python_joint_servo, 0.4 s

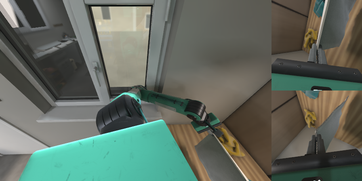R joints 11 2 -23 135 12 -98 119, 498 -56 1126, 60 39 -70, -78 11 -61, 4. L joints 31 54 -40 132 43 -69 -43, 533 195 1127, 61 -35 -71, -73 10 -67, 3. Torso joints 816. Base. Head 75 40. Camera 76 84 1616, 20 74 -64, 97 -26 0
right.servo_j([0.191, 0.027, -0.400, 2.348, 0.202, -1.707, 2.080])
right.gripper.move(0.004)
left.servo_j([0.542, 0.935, -0.695, 2.310, 0.745, -1.206, -0.754])
left.gripper.move(0.003)
torso.move(0.816)
base.move(0.000, 0.000, 0.000)
head.move(1.310, 0.697)

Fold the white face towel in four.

right.servo_j([0.187, 0.031, -0.403, 2.348, 0.199, -1.703, 2.082])
right.gripper.move(0.006)
left.servo_j([0.540, 0.938, -0.698, 2.311, 0.741, -1.202, -0.753])
left.gripper.move(0.005)
torso.move(0.836)
